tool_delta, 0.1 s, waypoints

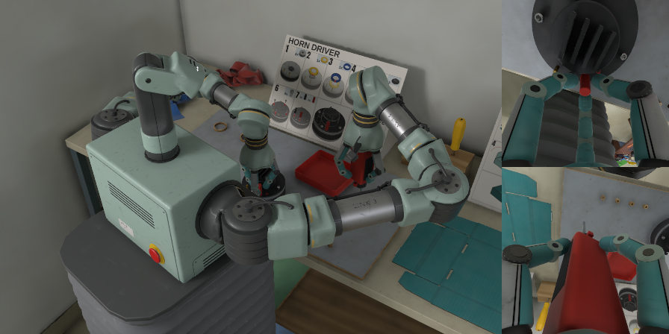R 215 933 1072, -1 100 0, -57 0 82, 41, tips 0 -28 144, 26 13 145, -25 13 145. L -33 1094 1213, 0 100 0, 95 0 30, 21, tips 0 18 146, 16 -10 147, -17 -10 147. Base. Camera 1986, -3 64 76, 100 5 0

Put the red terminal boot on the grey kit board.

R501501500500500500485t500524489i467482479m534483479 L500500499501501500488t500495500i494504500m506503500 B500500499
